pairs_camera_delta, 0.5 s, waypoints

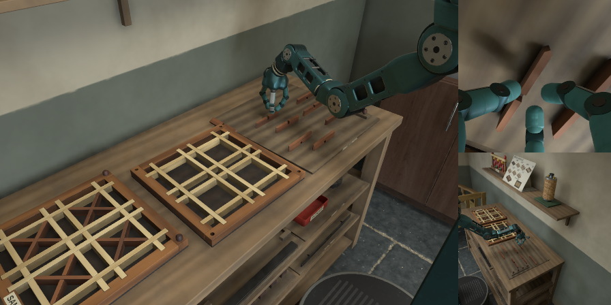R 168 -170 1359, 0 80 60, 71 42 -57, 21, tips 0 -24 152, 14 8 152, -13 8 152. Base. Camera 745, 0 -80 -60

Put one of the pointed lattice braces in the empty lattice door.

position x=+0 y=+17 z=+13 grip=+1 thumb thumb_x=+0 thumb_y=+1 thumb_z=+0 index index_x=-1 index_y=+0 index_z=+0 middle middle_x=+0 middle_y=+0 middle_z=+0 | base forward=+0 left=+0 turn_left=+0.0
